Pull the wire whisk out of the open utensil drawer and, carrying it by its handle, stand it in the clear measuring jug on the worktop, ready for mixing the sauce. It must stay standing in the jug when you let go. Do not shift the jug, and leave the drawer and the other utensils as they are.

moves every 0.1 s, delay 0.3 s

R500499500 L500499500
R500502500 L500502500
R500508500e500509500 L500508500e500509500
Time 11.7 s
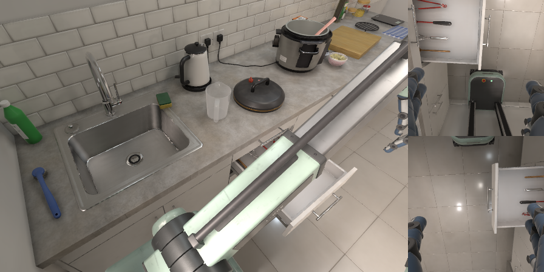C548 R628608325500600500442500581126t500425646i512574647m488574647e614557307 L619608369500600500558500419126t500575645i512426647m488426647e601557355

R500517499e500518500 L500517499e500518500
R499526499e500527500 L500526499e500527500
R500530499e499530499 L500529499e500530499
R500530500e500531500 L500530499e500531500
R500530500e500531500 L500530500e500531500
R500529500e500530500 L500530500e500530500
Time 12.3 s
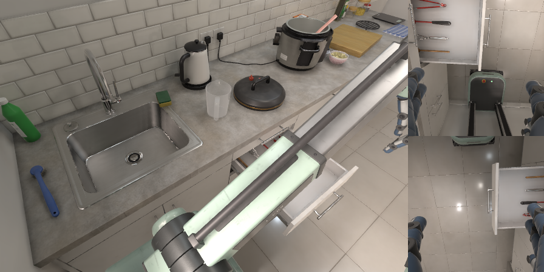C548 R631611324500600500442500582126t500425646i512574647m488574647e618560306 L623611368500600500558500418126t500575645i512426647m488426647e604560355

R499529499e500530500 L499529500e499530500
R499526499e500527500 L499526500e499527499
R500520500e500522500 L499520499e500521500
R500511500e500513501 L500511499e500513500
hold
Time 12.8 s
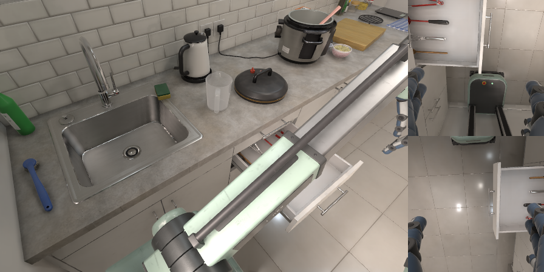C548 R633612330500600500442500581126t500425646i512574647m488574647e620561312 L625612374500600500558500419126t500575645i512426647m488426647e606561360

hold
hold
L500500500
hold
Lt500499500i500501500m500501500
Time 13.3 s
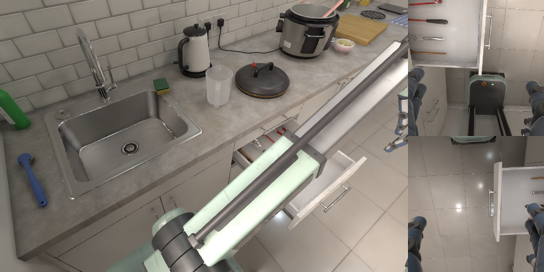C548 R633609327500600500442500582126t500425646i512574647m488574647e619559309 L625609371500600500558500418126t500575645i512426647m488426647e606558358

L498504502500502500500t500488500i500512500m500512500
L495512506500506501500i500512500m500512500
L491524513501512501500t500489500i500511500m500511500
L487536520501519502500t500492499i500511499m500511499
L484544524501523502500t500494500i500511500m500511500
L482549527501525503500t500494500i500511500m500511500
L481550527502526503500t500494500i500512500m500512500
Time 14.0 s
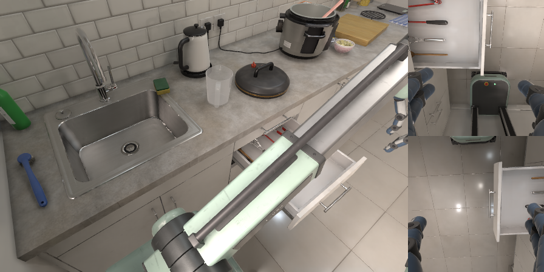C548 R633606324500600500443500582126t500425646i512574647m488574647e619556306 L624610370499600500553500415108t500563646i512438647m488438647e605558356

L481550527502526502500t500493500i500512500m500512500
L481550527502526502500t500492500i500512500m500512500
L481550527502526502500t500492500i500512500m500512500
L481550527503526502500t500491500i500511500m500511500
L481550527503526502500t500491500i500505500m500505500
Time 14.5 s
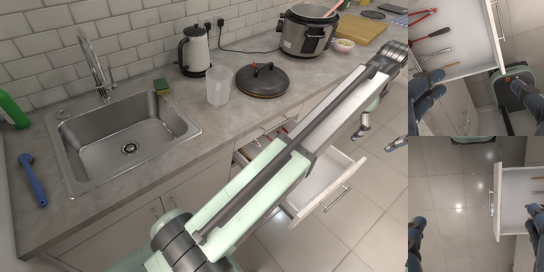C548 R635608324500600500442500582126t500425646i512574647m488574647e621557305 L619630380497600503522503403082t500554646i512455647m488455647e602576363

L481550527503525501500t500491500i500504500m500504500
L481550527503525501500t500489500
L481551526503526501500t500497499i500504499m500504499
L481551527503526501500t500487498i500512498m500512498
L481552526503526501500t500495499i500503499m500503499
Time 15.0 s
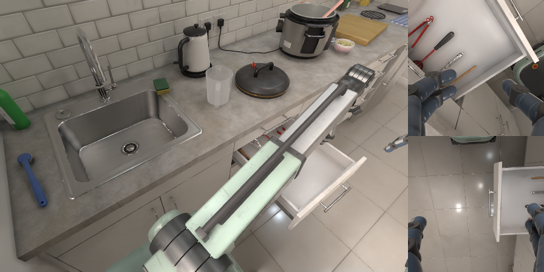C548 R635608324500600500442500582126t500425646i512574647m488574647e621557305 L611650391496600507486506401057t500541646i512467647m488467647e596593370

L481553527504526501500t500486497i500508498m500508498
L481555527504526501500t500502501i500494501m500494501
L481557527504526500500
L481560527503525500500
L481562527503524499500
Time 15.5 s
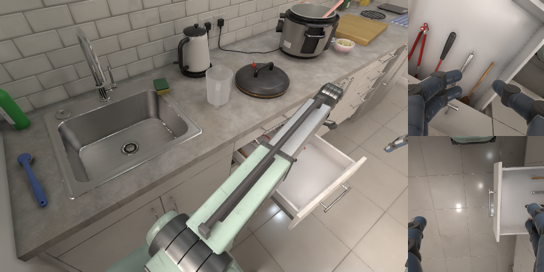C548 R635608324500600500442500582126t500425646i512574647m488574647e621557305 L604672402498599512452509413037t500529644i512474645m488474645e589611376

L483560523503521499500
L486555518502517499500
L491545512502511500500
L494535507501507500500
L497523503
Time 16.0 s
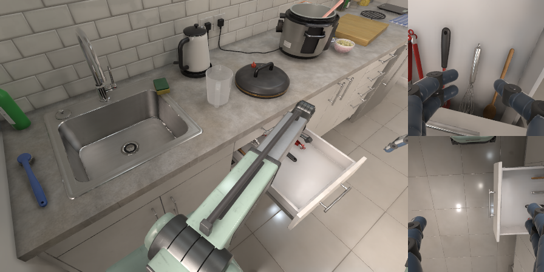C548 R635608324500600500442500582126t500425646i512574647m488574647e621557305 L597696413503599516426513434046t500532645i512469646m488469646e580632383

hold
hold
L500500500
hold
hold
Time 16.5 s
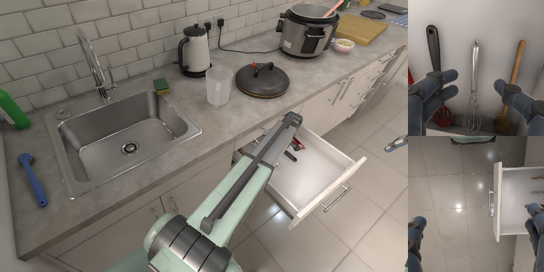C548 R635608324500600500442500582126t500425646i512574647m488574647e621557305 L594710416505598517419514443046t500532645i512469646m488469646e577644386

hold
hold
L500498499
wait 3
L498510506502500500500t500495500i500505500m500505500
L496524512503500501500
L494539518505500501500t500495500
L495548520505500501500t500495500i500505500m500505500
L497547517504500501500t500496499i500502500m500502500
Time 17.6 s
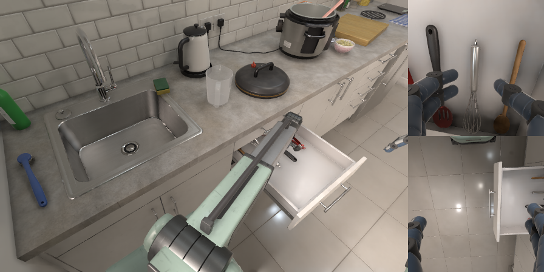C548 R635608324500600500442500582126t500425646i512574647m488574647e621557305 L594710417505598517419514443045t500531645i512470646m488470646e577645386

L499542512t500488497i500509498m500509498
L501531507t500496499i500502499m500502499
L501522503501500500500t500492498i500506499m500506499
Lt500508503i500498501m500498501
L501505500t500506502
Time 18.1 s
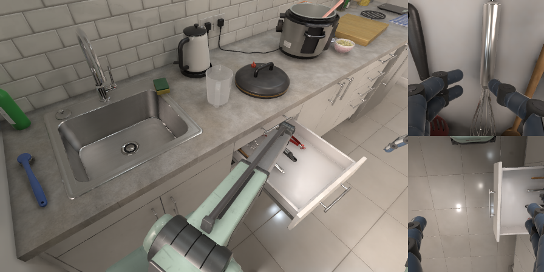C548 R635608324500600500442500582126t500425646i512574647m488574647e621557305 L593727424503597523419516444029t500523645i512476646m488476646e577660390

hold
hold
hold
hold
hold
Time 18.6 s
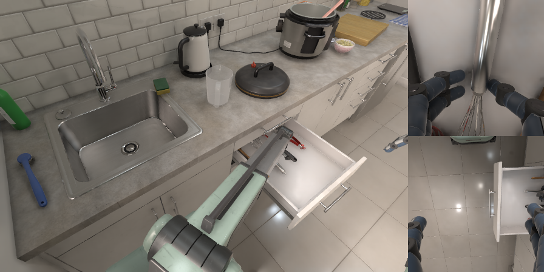C548 R635608324500600500442500582126t500425646i512574647m488574647e621557305 L593733425503597523419516444028t500524645i512478646m488478646e577665391

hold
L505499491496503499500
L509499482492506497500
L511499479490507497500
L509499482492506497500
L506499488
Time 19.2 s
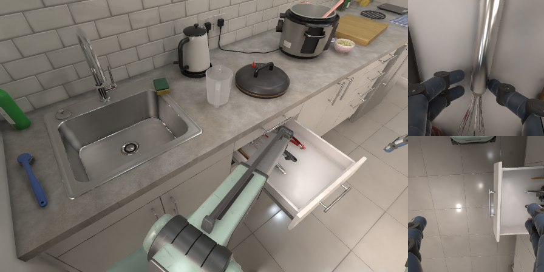C548 R635608324500600500442500582126t500425646i512574647m488574647e621557305 L593733424504597523419516444029t500524645i512478646m488478646e578665391

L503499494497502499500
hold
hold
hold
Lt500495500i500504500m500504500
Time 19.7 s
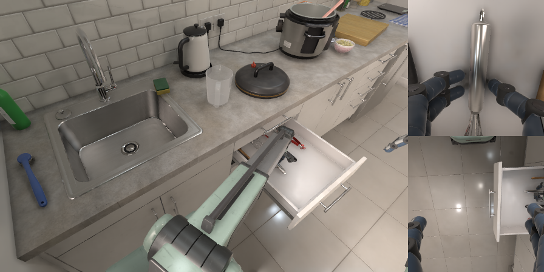C548 R635608324500600500442500582126t500425646i512574647m488574647e621557305 L597734418508599513415514449029t500524645i512478646m488478646e578665390

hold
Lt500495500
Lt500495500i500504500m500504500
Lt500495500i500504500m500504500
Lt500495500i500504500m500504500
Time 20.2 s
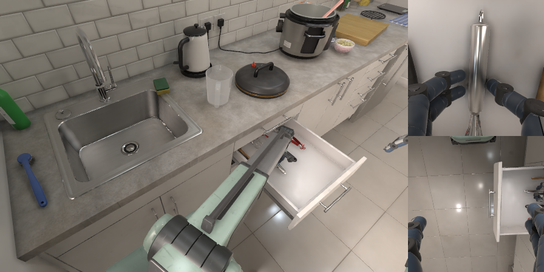C548 R635608324500600500442500582126t500425646i512574647m488574647e621557305 L597734418508599512415513449024t500521645i512480646m488480646e578665391

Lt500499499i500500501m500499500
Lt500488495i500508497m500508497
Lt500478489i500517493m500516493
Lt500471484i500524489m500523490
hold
